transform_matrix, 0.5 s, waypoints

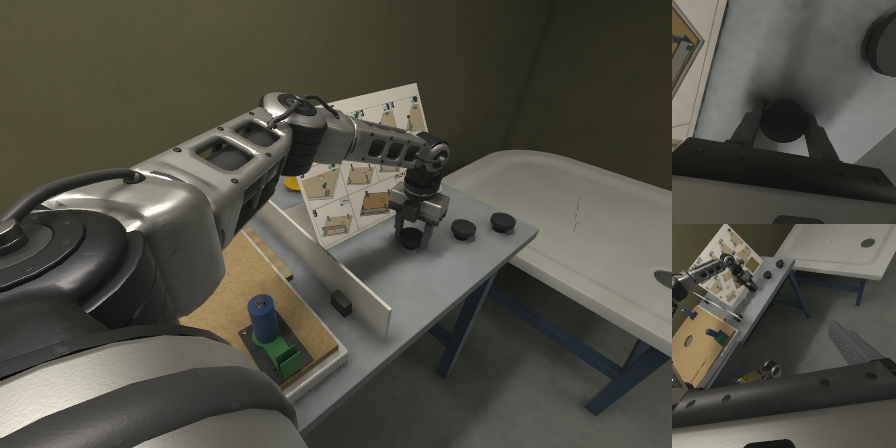R 296 -258 1137, 52 62 -58, 63 -74 -22, 110. L 565 361 780, 1 0 -100, 23 -97 0, 52. Base. Head 50 38. Camera 95 66 1233, 51 60 -62, 77 -64 0
right matrix: 0.570 0.634 0.522 0.296 0.253 -0.741 0.622 -0.258 0.781 -0.222 -0.583 1.137; gripper: 0.110
left matrix: 0.973 0.231 0.011 0.565 0.231 -0.973 -0.001 0.361 0.010 0.004 -1.000 0.780; gripper: 0.052
base: 0.000 0.000 0.000
head: 0.872 0.664

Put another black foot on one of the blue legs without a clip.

right matrix: 0.570 0.634 0.522 0.296 0.253 -0.741 0.622 -0.259 0.781 -0.222 -0.583 1.137
left matrix: 0.973 0.231 0.011 0.565 0.231 -0.973 -0.001 0.361 0.010 0.004 -1.000 0.852; gripper: 0.042
